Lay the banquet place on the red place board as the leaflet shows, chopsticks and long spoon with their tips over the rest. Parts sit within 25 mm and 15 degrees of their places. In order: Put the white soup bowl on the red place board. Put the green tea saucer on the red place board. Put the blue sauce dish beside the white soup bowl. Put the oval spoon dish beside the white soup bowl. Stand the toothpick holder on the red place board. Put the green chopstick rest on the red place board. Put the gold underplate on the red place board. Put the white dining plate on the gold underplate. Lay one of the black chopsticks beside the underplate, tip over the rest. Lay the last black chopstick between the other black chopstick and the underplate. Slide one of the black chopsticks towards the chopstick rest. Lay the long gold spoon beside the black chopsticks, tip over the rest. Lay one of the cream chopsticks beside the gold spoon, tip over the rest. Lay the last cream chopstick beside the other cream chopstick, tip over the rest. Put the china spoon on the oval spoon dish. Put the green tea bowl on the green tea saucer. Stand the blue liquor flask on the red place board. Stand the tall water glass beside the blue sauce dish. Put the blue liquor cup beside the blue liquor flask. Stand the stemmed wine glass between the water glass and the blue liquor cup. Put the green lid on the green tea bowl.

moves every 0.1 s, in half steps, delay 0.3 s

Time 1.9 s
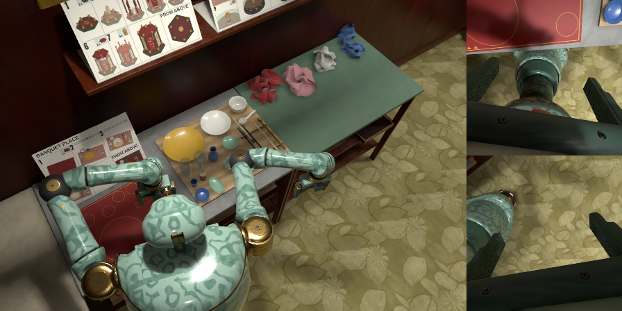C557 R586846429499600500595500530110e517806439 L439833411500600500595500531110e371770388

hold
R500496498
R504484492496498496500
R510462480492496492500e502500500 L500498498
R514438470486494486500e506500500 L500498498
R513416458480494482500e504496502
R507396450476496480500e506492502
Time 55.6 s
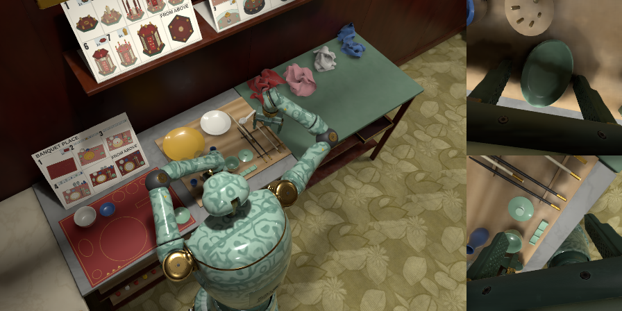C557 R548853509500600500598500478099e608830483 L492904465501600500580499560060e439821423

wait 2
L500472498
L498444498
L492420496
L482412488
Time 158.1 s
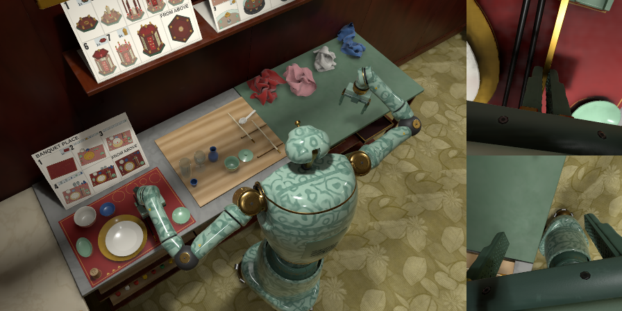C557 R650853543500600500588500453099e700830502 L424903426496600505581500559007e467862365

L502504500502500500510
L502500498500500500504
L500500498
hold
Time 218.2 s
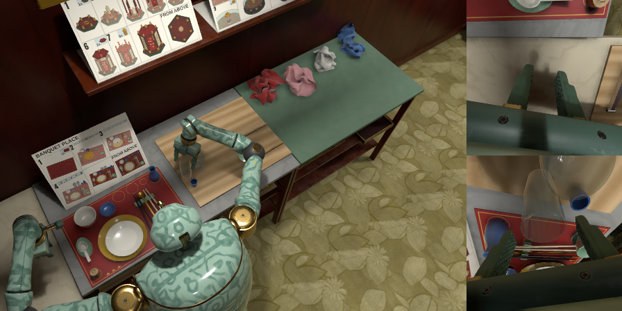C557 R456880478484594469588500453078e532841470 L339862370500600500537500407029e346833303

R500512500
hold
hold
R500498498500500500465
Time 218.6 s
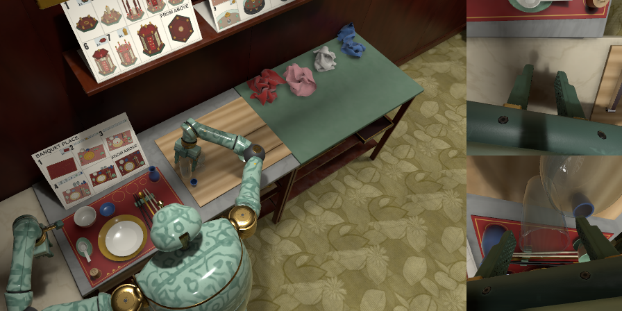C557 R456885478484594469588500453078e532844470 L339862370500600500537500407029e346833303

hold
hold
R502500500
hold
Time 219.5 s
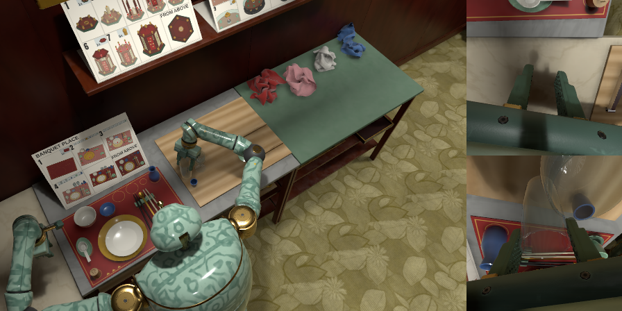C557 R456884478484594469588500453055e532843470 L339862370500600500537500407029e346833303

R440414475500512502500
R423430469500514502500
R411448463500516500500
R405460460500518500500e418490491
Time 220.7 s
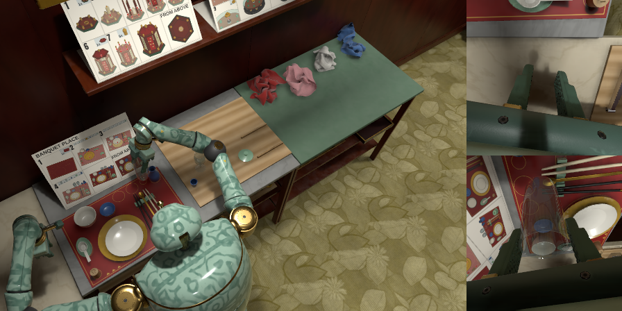C557 R408858459476594476569499428055e491831465 L339862370500600500537500407029e346832303

R422564471502516502500e439540459
R436570477500514502500e451548463
R458564485500510502500
R478546492
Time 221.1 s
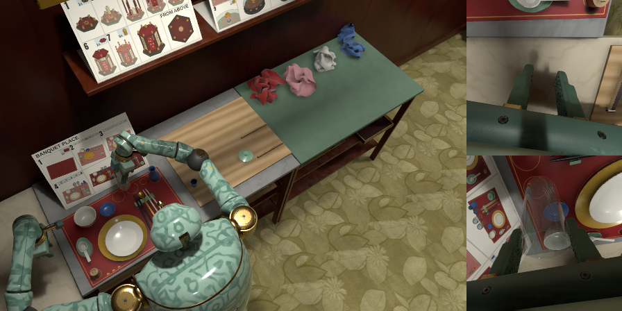C557 R386870451473594481558500418055e471837454 L339862370500600500537500407029e346832303

R494524496
R500508500
hold
hold
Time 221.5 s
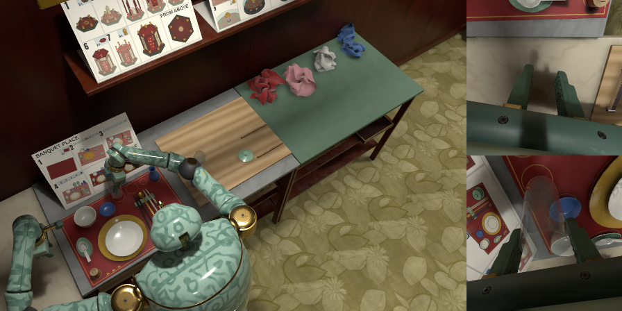C557 R380880448471594482554500416055e466842450 L339862370500600500537500407029e346832303

R502510502
R502520504
R500522506500502500500
R500520504
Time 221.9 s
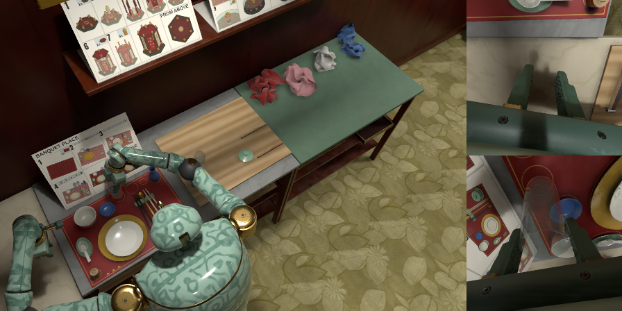C557 R380882449471594482554500416055e466844450 L339862370500600500537500407029e346832303

R500516500
R502512500
R502506500
R502502500500500500519
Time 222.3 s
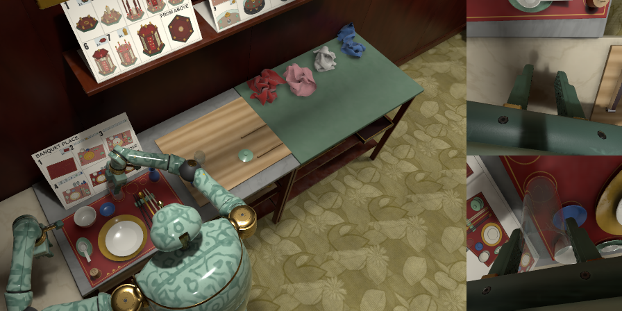C557 R380887450471594482553500415055e466846450 L339862370500600500537500407029e346833303

hold
hold
hold
hold
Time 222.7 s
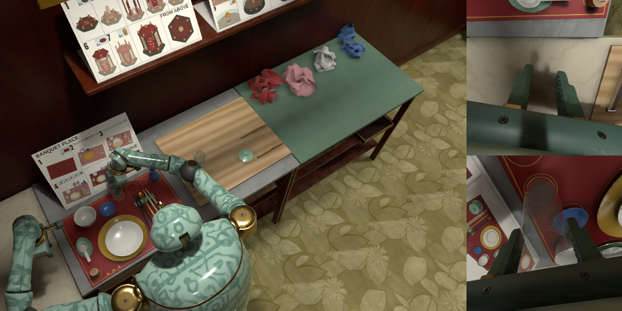C557 R380888450471594482553500415071e467847450 L339862370500600500537500407029e346832303

hold
R500472500
R504444500
R518430502500498500500
R538432505502496498481
R568452511504494494500
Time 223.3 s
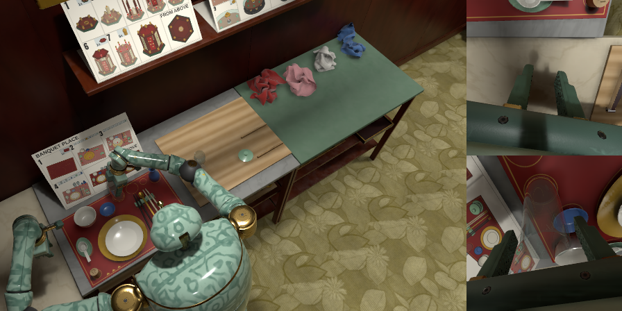C557 R380886450471594482553500415074e467846450 L339862370500600500537500407029e346833303

R596472516506492490500
R610490520506490488500
R612502520506490488500e583502545
R612510518508490488500e585508539
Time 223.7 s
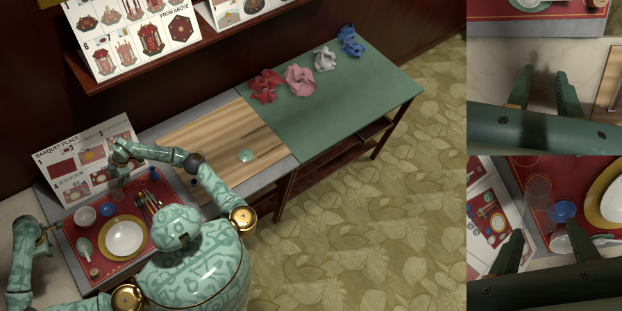C557 R390872452474595484556501417055e477838459 L339862370500600500537500407029e346833303

R610514518508490488500
R610520520508490488500
R610522520506490488500
R610526518506490488500
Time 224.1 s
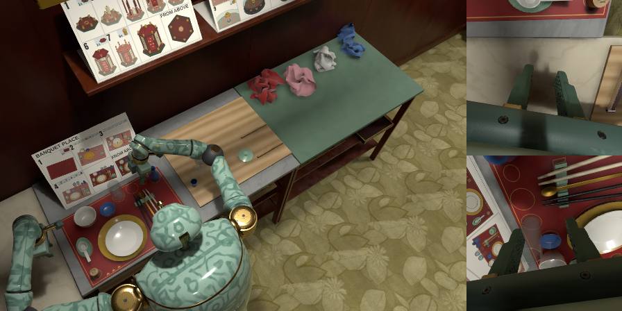C557 R414873456482598488562501421055e496838467 L339862370500600500537500407029e346832303

R608530518508492490500
R606534520508492490500
R606538520508490490500
R600542518508490490500
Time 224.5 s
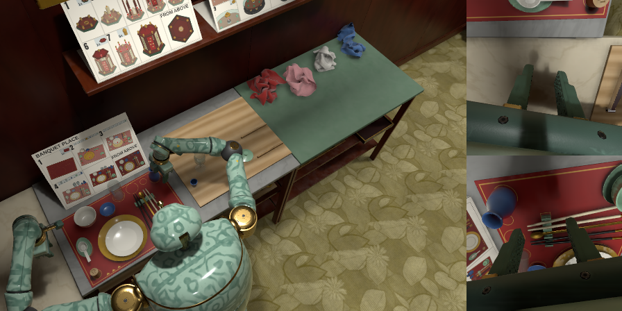C557 R435877459489599491567501426055e511839470 L339862370500600500537500407029e346832303

R590544517508492490500
R568540511
R544532507502496496500
R522518504
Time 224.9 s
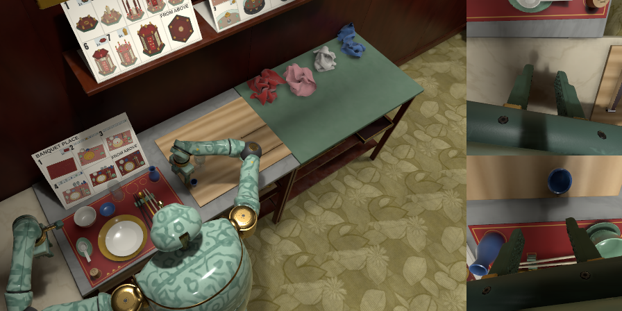C557 R459886464497600498572501431055e535841469 L339862370500600500537500407029e346832303

hold
hold
hold
hold
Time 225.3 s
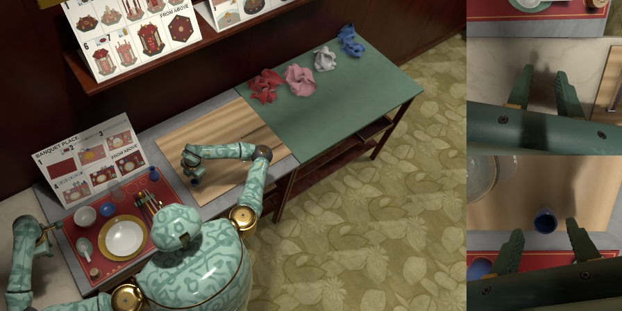C557 R467891465499600499574500432055e540842468 L339862370500600500537500407029e346832303

R500512498502500498500
R500526498
R502532498
R502530500
R502526500500502500500
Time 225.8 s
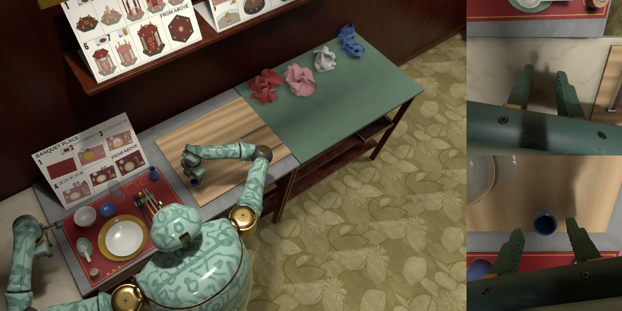C557 R467893465500600500574500432055e540842468 L339862370500600500537500407029e346832303

R500520500
R500512498
hold
hold
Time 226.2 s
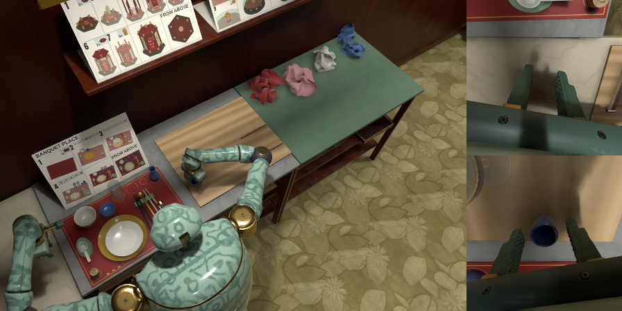C557 R468900465500600500573500432055e540846468 L339862370500600500537500407029e346832303

R500498500500500500465
hold
hold
hold
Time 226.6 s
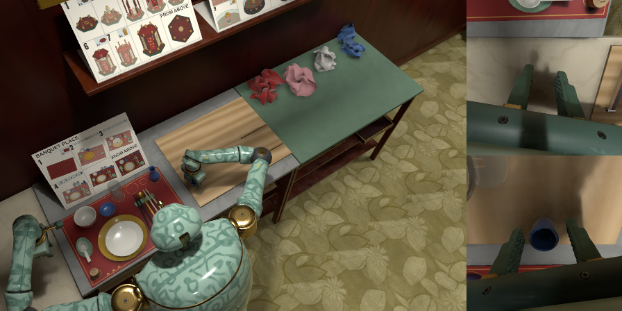C557 R468901465500600500573500432055e540846468 L339862370500600500537500407029e346832303

hold
hold
R490476500
R478448500
R456430503
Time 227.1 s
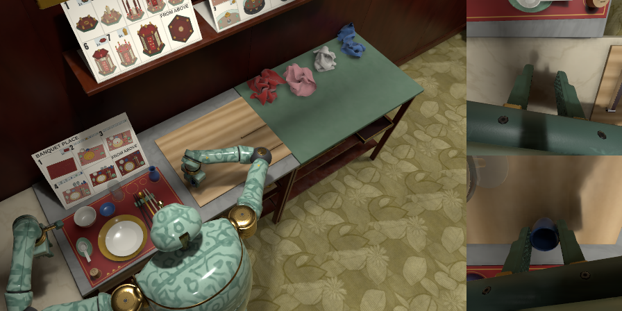C557 R467901465501600500573500432033e540846468 L339862370500600500537500407029e346832303

R436424503
R420426503
R414432503502498500500
R410438505
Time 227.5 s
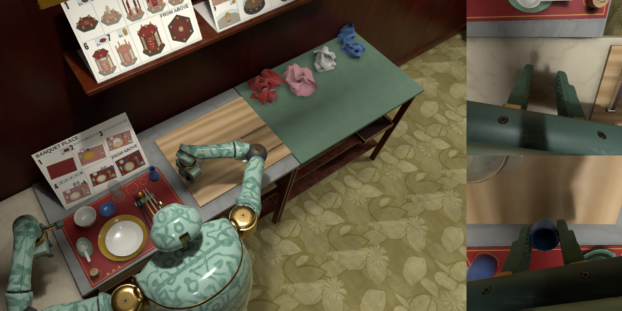C557 R460890466500600500573500432033e534842469 L339862370500600500537500407029e346832303

R406444506e402468490
R400456506
R396468508
R396490508
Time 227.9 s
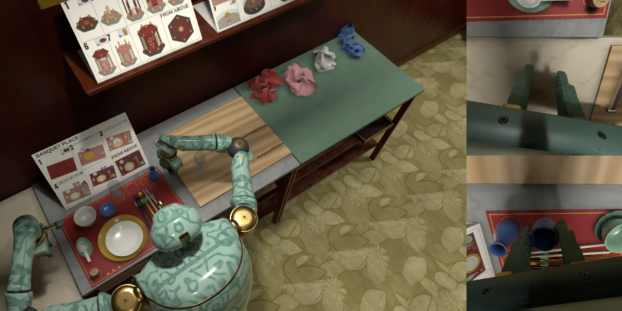C557 R441875467501600500574499432033e515833470 L339862370500600500537500407029e346832303

R398512508
R416546505
R436572505
R460590505
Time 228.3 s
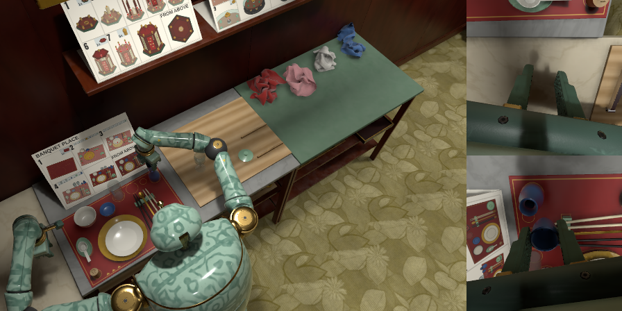C557 R416871469501600500574499432033e487827463 L339862370500600500537500407029e346832303

R480596502500500504500
R494580500
R500556502e502542502
R502530502
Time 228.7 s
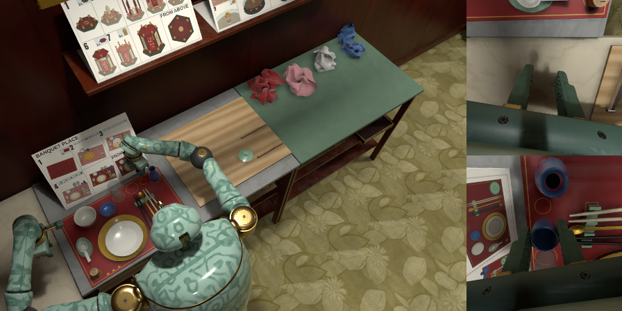C557 R406886469501600500574499433033e478834459 L339862370500600500537500407029e346832303

hold
hold
hold
R502510500
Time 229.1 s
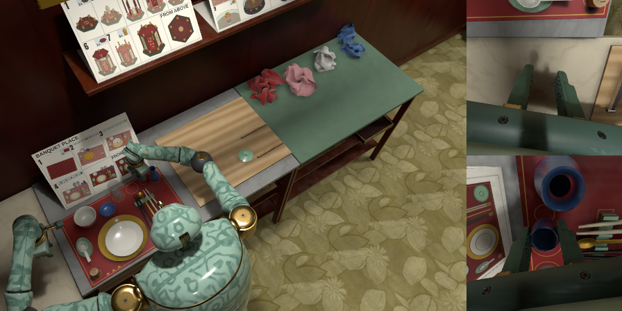C557 R406897470500600500574500432033e478843459 L339862370500600500537500407029e346832303

R502520500
R502522502
R502520500
R500516498
R500512500
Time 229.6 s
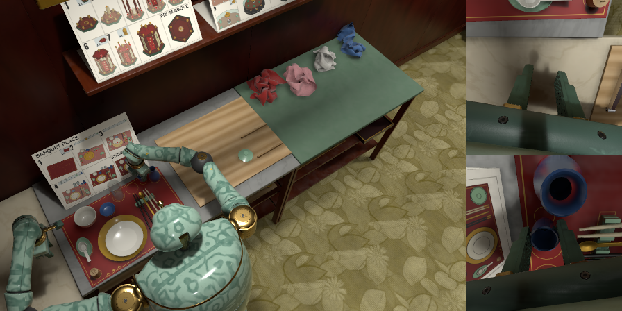C557 R406899470500600500574500432033e478845459 L339862370500600500537500407029e346832303

hold
R502502500500500500518
hold
hold
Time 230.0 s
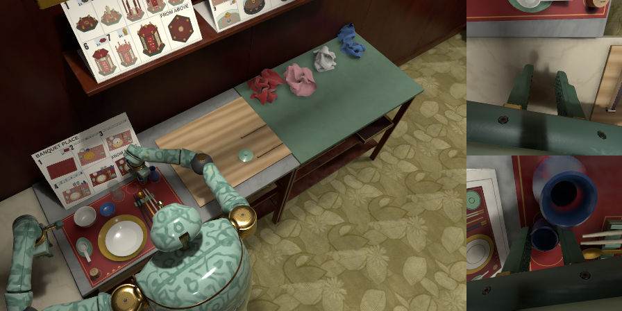C557 R406903470500600500574500433033e478847459 L339862370500600500537500407029e346832303

hold
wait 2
R500472498
R502442500
R510418502
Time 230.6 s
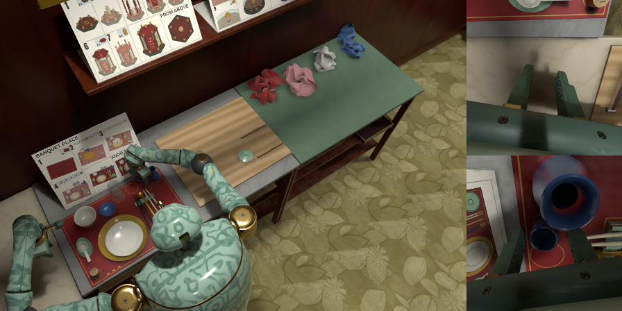C557 R406903470500600500574500433051e478847459 L339862370500600500537500407029e346832303

R522406506500498498526
R544408511500494498500
R564420517500492500500
R582432523500492500500e577470533
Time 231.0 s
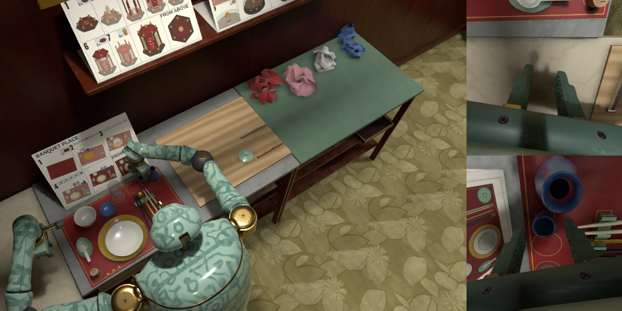C557 R407893470500600500574500432051e479840460 L339862370500600500537500407029e346832303

R590444527500490498500e582476529
R596456528500490498500e588476525
R600464526500490498500
R604472528498488498500
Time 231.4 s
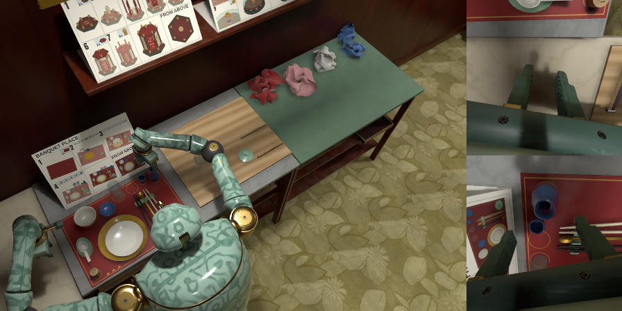C557 R420875474500600501577501436077e491830465 L339862370500600500537500407029e346833303

R602480528498488498500
R605488530500490498500
R605494530500490498500
R602504528500488498500
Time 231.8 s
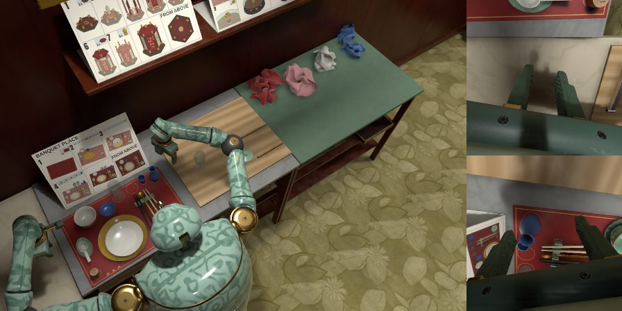C557 R441867480500600500582501443077e511826469 L339862370500600500537500407029e346833303

R594516526500490498500
R572522521500492498500
R546524513
R522516506500498498500
